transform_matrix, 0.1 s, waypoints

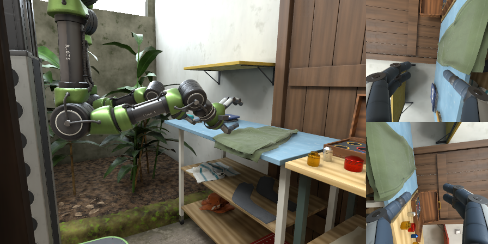R 588 -246 956, 96 28 -4, 4 1 100, 63, tips 0 -41 145, 12 40 147, -12 40 147. L 567 -36 953, 100 -7 -4, -4 0 -100, 64, tips 0 41 145, 12 -39 146, -12 -40 146. Base. Camera 84 -906 1073, 40 90 -18, 92 -40 0
right matrix: -0.277 0.039 0.960 0.588 0.961 0.009 0.277 -0.246 0.002 0.999 -0.040 0.956; gripper: 0.063; thumb: 0.000 -0.041 0.145; index: 0.012 0.040 0.147; middle: -0.012 0.040 0.147
left matrix: -0.071 -0.039 0.997 0.567 -0.997 -0.002 -0.072 -0.036 0.005 -0.999 -0.039 0.953; gripper: 0.064; thumb: 0.000 0.041 0.145; index: 0.012 -0.039 0.146; middle: -0.012 -0.040 0.146
base: 0.000 0.000 0.000

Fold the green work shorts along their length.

right matrix: -0.276 0.041 0.960 0.589 0.961 0.006 0.276 -0.246 0.006 0.999 -0.041 0.930; gripper: 0.064; index: 0.012 0.040 0.146
left matrix: -0.068 -0.044 0.997 0.567 -0.998 -0.004 -0.068 -0.036 0.007 -0.999 -0.044 0.927; index: 0.012 -0.040 0.146
base: -0.001 0.000 0.000
